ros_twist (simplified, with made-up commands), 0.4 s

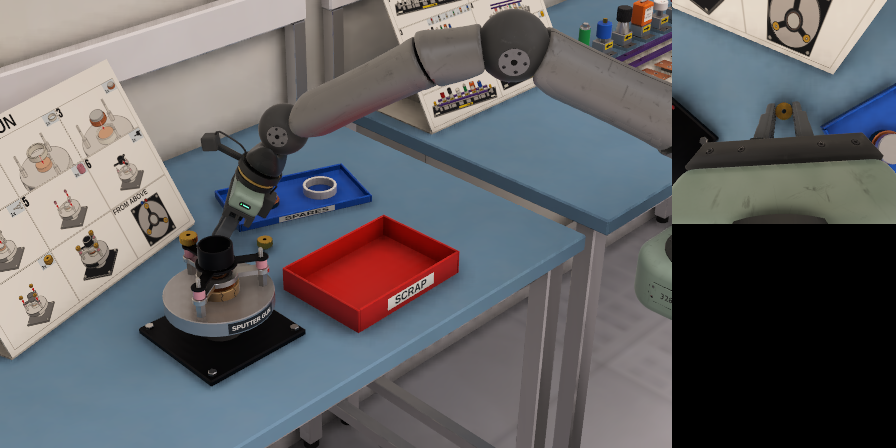R 559 -580 882, 35 -36 -87, -71 -70 0, 24. Base. Camera 1445 669 1810, -58 -63 -51, -73 68 -2

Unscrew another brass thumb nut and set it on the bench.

twist: {linear: {x: 0.000, y: 0.000, z: -0.010}, angular: {x: 0.00, y: 0.00, z: 0.00}}
gripper: {position: 0.000}
cmd_vel: {linear: {x: 0.000, y: 0.000}, angular: {z: 0.000}}
